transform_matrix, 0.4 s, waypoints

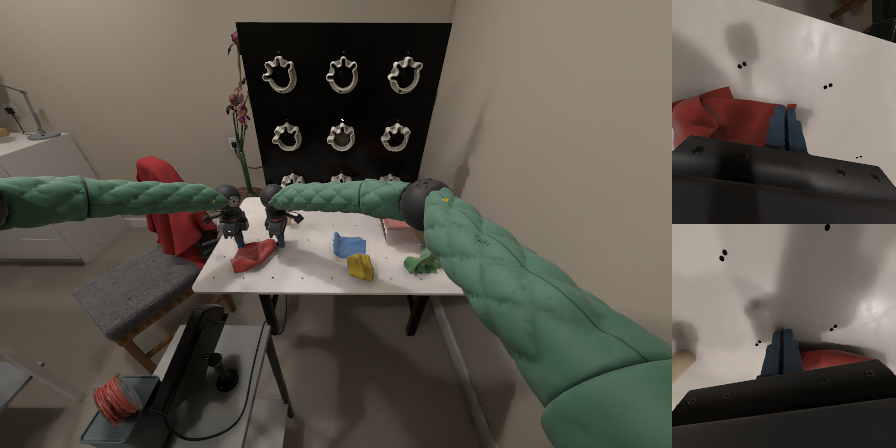R 856 242 12, 0 0 -100, -100 -3 0, 2. L 845 399 13, 0 0 -100, 100 4 0, 2. Base. Head 2 36. Camera 153 9 638, 80 3 -60, 4 -100 0
right matrix: 0.033 -0.999 -0.001 0.856 -0.999 -0.033 -0.002 0.242 0.002 0.001 -1.000 0.012; gripper: 0.002
left matrix: -0.036 0.999 0.003 0.845 0.999 0.036 0.003 0.399 0.003 0.003 -1.000 0.013; gripper: 0.002
base: 0.000 0.000 0.000
head: 0.035 0.630

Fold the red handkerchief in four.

right matrix: 0.034 -0.999 -0.002 0.855 -0.999 -0.034 -0.003 0.242 0.003 0.002 -1.000 0.013; gripper: 0.000
left matrix: -0.033 0.999 -0.002 0.845 0.999 0.033 -0.003 0.398 -0.003 -0.002 -1.000 0.014; gripper: 0.003
head: 0.034 0.628
